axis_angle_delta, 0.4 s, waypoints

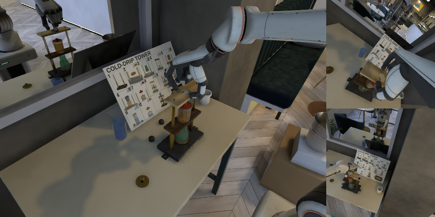R 546 -115 265, -1 1 -100, 100 -1 -1, 31, tips 23 31 158, 23 102 158, 9 64 89, -14 61 80, -31 59 73. Base. Camera 221 393 689, 49 -60 -64, -76 -65 2

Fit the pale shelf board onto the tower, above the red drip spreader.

position: 0.0 0.0 -0.5; gripper: 1.6; thumb: 0.0 0.0 0.1; index: 0.0 -0.1 0.0; middle: 0.0 0.0 0.0; ring: 0.0 0.0 0.0; little: 0.1 0.0 0.0
base: 0.0 0.0 0.0
